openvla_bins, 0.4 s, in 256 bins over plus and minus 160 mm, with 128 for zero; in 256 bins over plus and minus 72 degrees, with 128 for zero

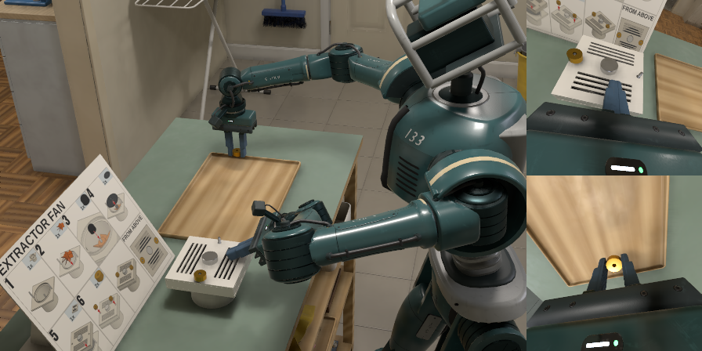R -71 -65 2034, 6 84 53, -95 -12 29, 25. L -63 166 1599, -79 38 48, 22 -55 81, 0. Base. Camera 1091, -5 -85 -53

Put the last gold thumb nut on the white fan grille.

123 125 53 125 87 102 1 128 128 128 128 128 128 0 128 128 128
